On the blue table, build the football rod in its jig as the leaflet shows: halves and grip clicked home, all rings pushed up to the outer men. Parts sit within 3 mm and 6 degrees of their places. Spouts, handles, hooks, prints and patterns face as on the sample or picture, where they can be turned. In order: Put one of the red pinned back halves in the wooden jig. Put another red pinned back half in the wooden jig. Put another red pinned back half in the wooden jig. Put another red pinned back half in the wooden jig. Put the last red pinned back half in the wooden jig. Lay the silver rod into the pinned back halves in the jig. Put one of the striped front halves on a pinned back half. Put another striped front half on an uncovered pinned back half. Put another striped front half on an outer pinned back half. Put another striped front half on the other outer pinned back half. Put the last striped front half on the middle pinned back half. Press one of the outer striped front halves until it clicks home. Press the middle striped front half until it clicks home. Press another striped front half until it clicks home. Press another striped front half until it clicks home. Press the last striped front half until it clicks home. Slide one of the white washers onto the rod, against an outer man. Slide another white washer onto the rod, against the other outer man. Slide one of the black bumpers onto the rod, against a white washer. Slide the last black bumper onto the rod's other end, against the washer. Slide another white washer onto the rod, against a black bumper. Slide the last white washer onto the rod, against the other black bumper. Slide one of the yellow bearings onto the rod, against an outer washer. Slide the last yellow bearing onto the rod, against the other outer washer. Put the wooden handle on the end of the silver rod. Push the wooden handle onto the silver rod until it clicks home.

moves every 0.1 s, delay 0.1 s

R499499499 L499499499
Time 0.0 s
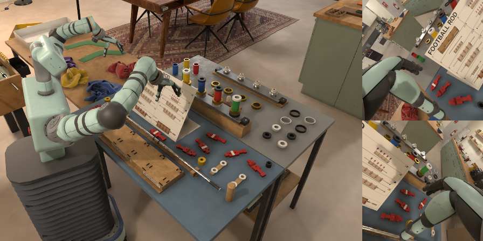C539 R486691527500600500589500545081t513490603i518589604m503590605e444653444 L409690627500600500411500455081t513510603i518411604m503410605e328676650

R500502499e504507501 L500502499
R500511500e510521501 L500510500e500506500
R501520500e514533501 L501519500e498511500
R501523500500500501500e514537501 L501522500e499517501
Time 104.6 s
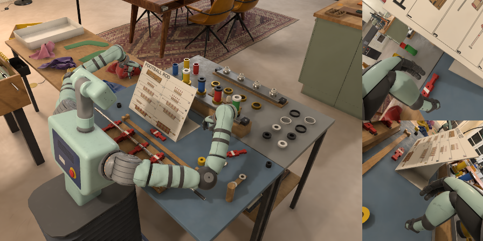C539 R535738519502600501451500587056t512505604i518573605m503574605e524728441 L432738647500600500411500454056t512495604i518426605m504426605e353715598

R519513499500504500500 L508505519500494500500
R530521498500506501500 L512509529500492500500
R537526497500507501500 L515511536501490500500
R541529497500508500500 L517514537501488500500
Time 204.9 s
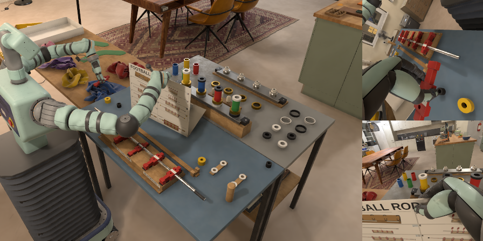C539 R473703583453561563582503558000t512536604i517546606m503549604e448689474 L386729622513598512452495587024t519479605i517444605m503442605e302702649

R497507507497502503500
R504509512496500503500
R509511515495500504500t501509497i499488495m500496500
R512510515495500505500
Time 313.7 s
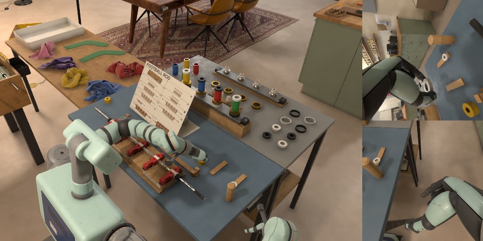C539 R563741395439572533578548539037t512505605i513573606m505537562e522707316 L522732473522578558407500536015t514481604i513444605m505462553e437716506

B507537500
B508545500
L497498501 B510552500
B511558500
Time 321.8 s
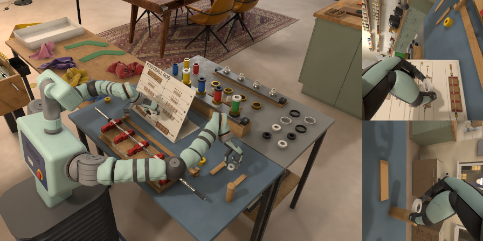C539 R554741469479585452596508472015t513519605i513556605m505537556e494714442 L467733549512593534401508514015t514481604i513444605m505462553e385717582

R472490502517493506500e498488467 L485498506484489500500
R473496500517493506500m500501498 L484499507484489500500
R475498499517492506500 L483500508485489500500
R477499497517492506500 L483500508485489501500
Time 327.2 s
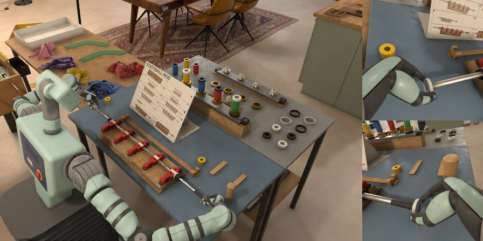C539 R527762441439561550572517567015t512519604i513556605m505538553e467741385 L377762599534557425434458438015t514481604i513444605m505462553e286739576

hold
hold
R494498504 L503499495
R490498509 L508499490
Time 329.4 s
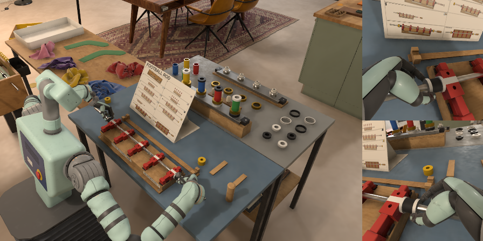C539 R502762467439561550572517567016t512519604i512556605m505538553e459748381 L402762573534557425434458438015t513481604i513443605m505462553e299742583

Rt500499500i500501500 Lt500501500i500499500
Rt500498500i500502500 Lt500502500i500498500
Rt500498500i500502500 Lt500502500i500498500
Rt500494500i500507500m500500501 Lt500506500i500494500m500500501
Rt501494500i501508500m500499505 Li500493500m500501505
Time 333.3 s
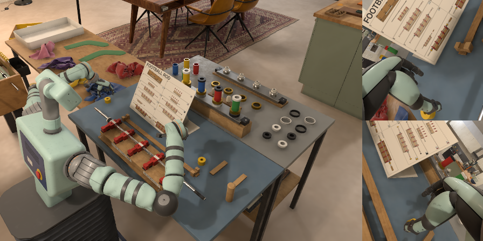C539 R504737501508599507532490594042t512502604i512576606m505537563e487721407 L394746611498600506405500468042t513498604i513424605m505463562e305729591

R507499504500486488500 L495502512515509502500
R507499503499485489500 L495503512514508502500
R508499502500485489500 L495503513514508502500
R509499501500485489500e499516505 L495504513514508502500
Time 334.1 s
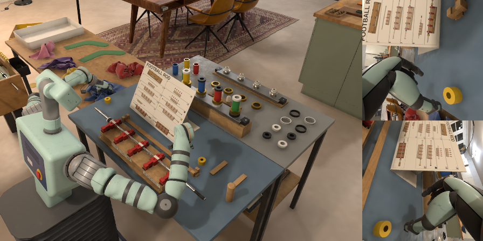C539 R513737504535592518482488598042t512502604i512576606m505537563e487730411 L390751624499589546400502493042t513498604i513424605m505463562e303740586

R511500498500484491500 L495515511511506502500e500522490
R511501497500484491500 L496518510510506501500
R511504497501485491500 L497519507507504501500
R511507497501486491500 L498518503504502501500
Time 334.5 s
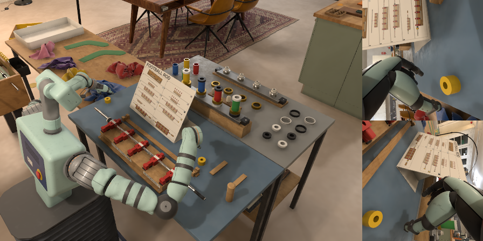C539 R518738503542586528457491590042t512502604i512576606m505537563e486734412 L388758630502580560400500502042t513498604i513424605m505463562e302749582

R510511497500486492500 L498511501
R510516497500487493500
R509524497500489494500
R508529497500490494500
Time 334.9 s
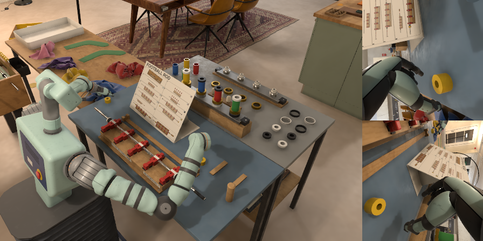C539 R523744503544581538439496579042t512502604i512576606m505537563e485739414 L388763631502579561400500503042t513498604i513424605m505463562e302752580

R505531498500493496500
R502530499500496498500
R501525499e492518505
R500519499500500499500
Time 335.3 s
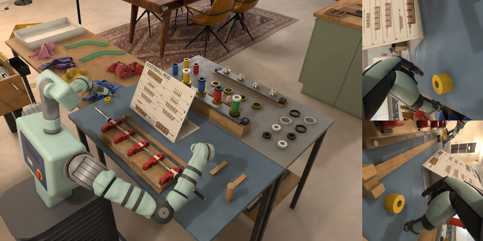C539 R526758502544579542431500573042t512502604i512576606m505537563e482747416 L388762631502579561400500503042t513498604i513424605m505463562e302752580

R499510499500500499500
hold
hold
R500506500t500503500i500498500 L500507499501500499500t500498500i500502500
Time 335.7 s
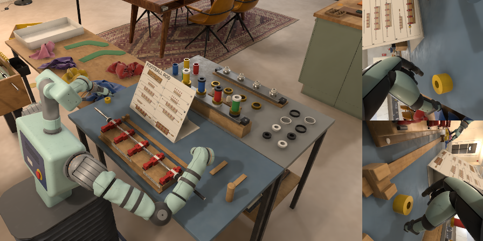C539 R526762502545579542431500573042t512502604i512576606m505537563e480751416 L388762631502579561400500503042t513498604i513424605m505463562e302752580

R501514501t500505500i500496500 L500514498t500495500i500505500
R500516501 L499516499
R499514500t500504500i500496500 L499514500500499500500t500496500i500505500
R499508499t500504500i500496500 L499508499t500496500i500505500
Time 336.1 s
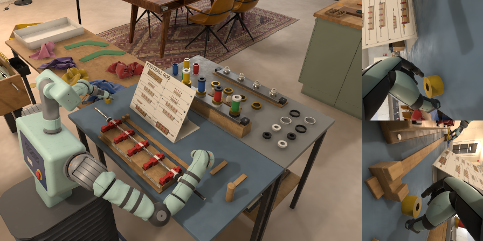C539 R526769503545579542431500573036t512506604i512573606m505537563e479754417 L388769631502579562400501503036t513494604i513428605m505463562e301756577

R499503499i500496500 L499503499i500505500
Rt500503500i500496500 Lt500497500i500505500
Rt500504500i500496500 Lt500496500i500505500
Rt500504500i500495500 Lt500496500i500505500
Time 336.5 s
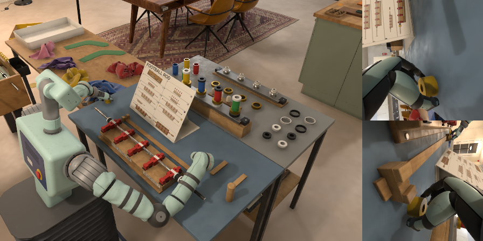C539 R526771503545579542431500573030t512510604i513568606m505537563e478755417 L388771631502579562400500502030t513491604i513434605m505463562e301757576

Rt500504500i500495500 Lt500496500i500505500
Rt500504500i500494500 Lt500496500i500505500
Rt500504500i500494500 Lt500496500i500505500
Rt500504500i500494500 Lt500496500i500506500
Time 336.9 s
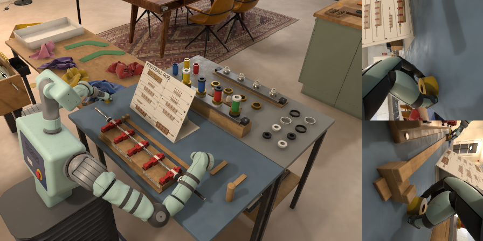C539 R526770503545579542431500573022t512514604i513562606m505537563e478755417 L388771631502579562400500502022t513486604i513439606m505463562e301757576

Rt500504500i500496500 Lt500499500i500502500
R500496499i501496499 L499497499t500495499i500505498m500500499
R500487499t501507499i501492498m501500498 L499488499t501490498i501509497m500500497
R499475499t501511498i501488497m501500497 L499476498498499500500t501488498i502511497e502490509
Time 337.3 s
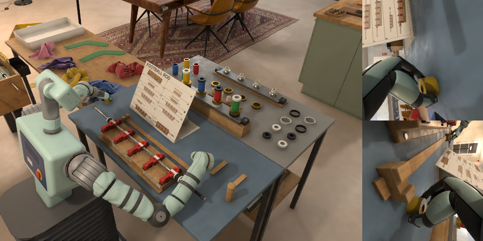C539 R526770503545579542431500573020t512516605i513560606m505537562e478755417 L388770631502579562400500502021t513485604i513441605m505463562e301757576

R498462499500502501500 L497466496494496499500i501510498m500500497
R497453498500504502500t501512497i501488497m500500497 L495461494489494498500m500500497
R495448497500508504500t501512498m500500497 L494467493486492498500
R493451496500511507500 L493475493485491498500m500500497
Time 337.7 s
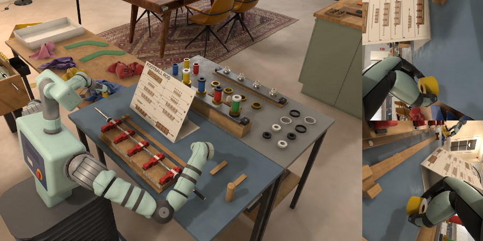C539 R525752502545580540435499576019t513516604i512559605m506537559e483747416 L387756628499585552400502496020t513485604i513441605m505463558e301749582

R492463496500514508500m500500497 L493482493485491497500
R492475496499516508500 L494487493484491497500
R492484495499516509500e502489494 L494490494484491497500t500489498m500500498
R492490495500516509500m500500498 L494491494485491498500
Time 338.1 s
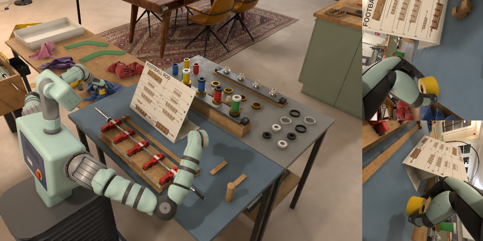C539 R522738501543585529454493589019t513516605i512559605m506537556e486735412 L384750625497595530402503481020t513485604i512441605m505463555e300738585

R492495495500516509500 L494493494485492498500
R493497495500516509500 L494494494484492497500i502511498m500499498
R493498494500516509500m500501498 L493496493484491497500e499492501
R493498493500516510500 L493497494485491498500e498494500
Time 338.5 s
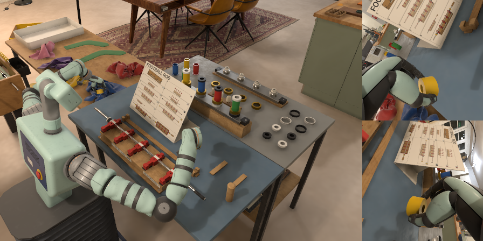C539 R519737498537591519479488597019t513516605i512559605m506537554e486731408 L382748622498600506405500468020t512484604i513441605m505463553e298732586

R494498492500516510500 L494497494485491498500e498494500
R495498492500516510500 L494498494484491498500
R496499490500515510500 L494499494484491498500
R497499489500515511500 L494500494485491497500
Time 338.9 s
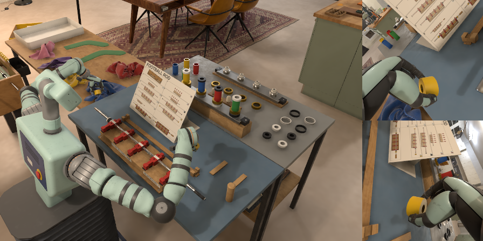C539 R516737494525596510508487599020t513516605i512559605m506538552e484725402 L379747618503598479411493454020t512484604i513441605m505462553e296729586

R497498488500515511500 L493499494486492497500
R498498486501514511500 L493500494486492498500
R499498484501514512500 L494501493486492498500
R500498483501514513500 L494501493486492498500
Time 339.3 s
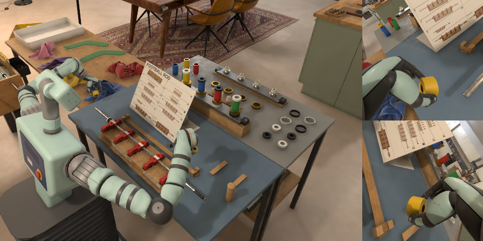C539 R515737489509599508532490594020t513516605i512559605m506538552e482719397 L377748615510591459417485446020t512484604i513441605m505462553e293727584

R502498481502513513500e494493490 L494502493486492498500
R503498479502513513500 L495502493486492498500
R504499477502512513500 L495502493487492498500
R505499474503511514500 L494503493487493498500
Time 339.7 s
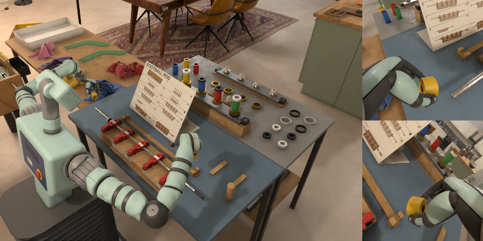C539 R516737481493599510549495587020t513516605i512559605m506538552e479716393 L375749612518581444423476441020t512484604i513441605m505462553e291727583

R506499472504511515500 L495505493488493498500
R508499470504510515500t500512498 L496506492488493498500
R511500468505509515500 L496508492488494498500
R512500466506508515500 L496510492489494499500
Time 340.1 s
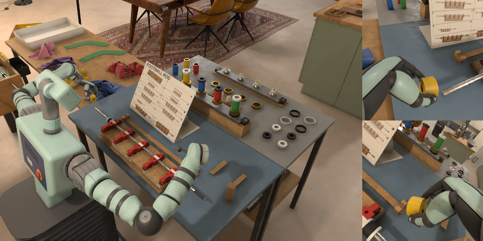C539 R519737468470593521564503577020t512516605i512559605m506538552e473717385 L373752609528567431429466438020t512484604i513441605m505462553e287730580

R513500463507507515500 L497513491490494499500e496513493
R515501462507506515500 L498516490491495499500t502489498
R516502461508505515500 L499518492494496499500
R516504462508505515500 L501517494497498499500
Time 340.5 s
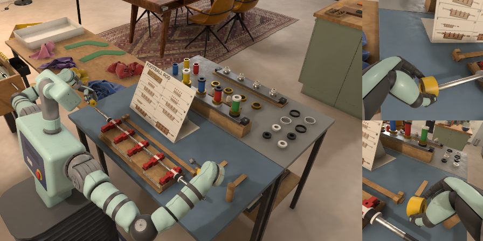C539 R524737454455583533569509572020t512516605i512559605m506538552e471720383 L373758605534558426433459438020t513484604i513441605m505462553e286734577

R515510464508504514500 L501510496
R513518467507504512500e503518506
R509526475506503510500e504529510
R505532483504502508500e503532512
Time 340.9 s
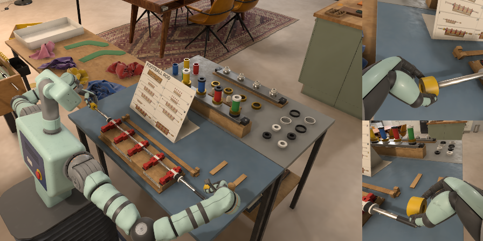C539 R530743439442567547572514568020t512516605i512559605m506538552e471725383 L374762604535556425434458438020t513484604i513441605m505462553e286738576

R502533491502501505500e501526510
R499530497501500503500e498519507
R497525500 L499499500499500500500
R497519501500500500500
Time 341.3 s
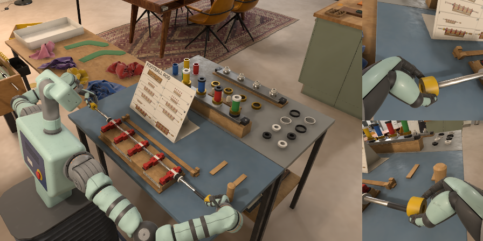C539 R531757436438561550571517568020t512516605i512559605m506538552e471737387 L374762604535556425434458438020t513484604i513441605m505462553e285738576

R498510501
hold
hold
hold
R497498502 L499498497501499500500
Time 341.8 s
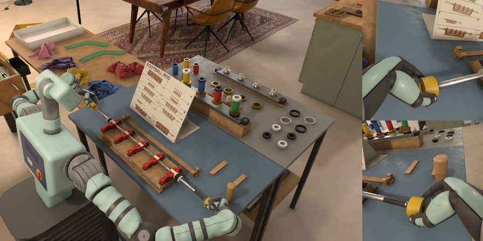C539 R531761436438561550571517568020t512516605i512559605m506538552e470740387 L374762604535556425434458438020t513484604i513441605m505462553e286737576

R496499505501500500500 L500498495501499501500
R496499505 L501498495
R496498503 L502498496
R496498502 L502499497
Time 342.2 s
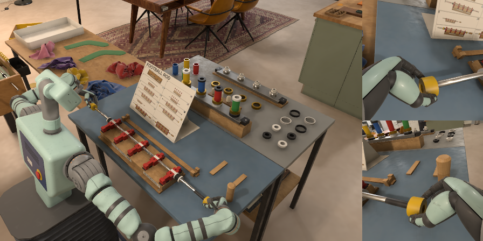C539 R530762438438560550571517568020t512516605i512559605m506538552e469741387 L374761603535557425435458437020t513484604i513441605m505462553e285737576

R497499501 L501500498
R498499501 L500499498
R498498501 L500498498
R497498501 L501498498
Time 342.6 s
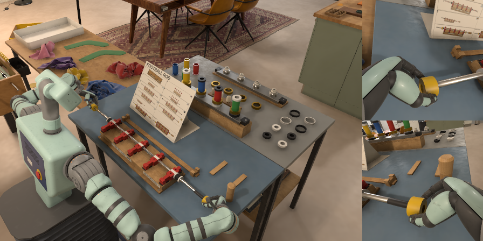C539 R529762439438560550571517568020t512516605i512559605m506538552e469741387 L375762602535557425435458437020t513484604i513441605m505462553e285737576

R497498501 L501499498
hold
hold
hold
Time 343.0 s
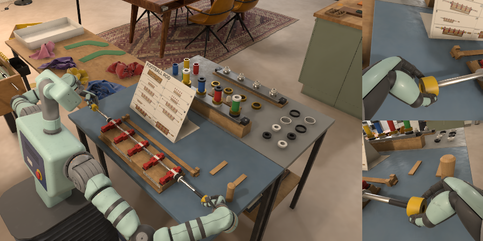C539 R528761439438560550571517568020t512516605i512559605m506538552e468741386 L376762601535557425435458437020t513484604i513441606m505462553e285737576

R495499504 L503498495
R490498509 L507498490
R486498513 L511499486
R483499515 L515498483
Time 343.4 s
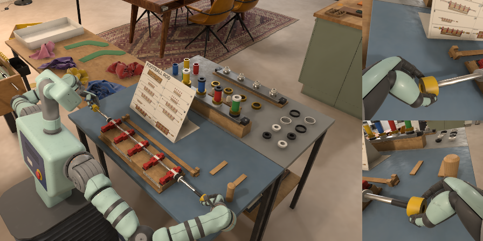C539 R525761442438560550571517568019t512516605i512559605m506538552e466743385 L378762598535557425435457437020t513484604i513441606m505462553e286737576

R480499519 L518498480e507505504
R477498523 L521498477
R476498524 L523499475
R476498524501500501500 L522499474
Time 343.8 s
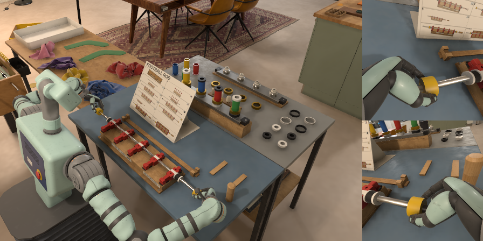C539 R518762450438561550572517568019t512516605i512559605m506538552e463745383 L386762590535557425435457437020t513484604i513441606m505462553e288738578

R476498524e493510500 L521498475
R477498522e494510501 L520498478
R483498516 L515498483
R489498511 L510498488
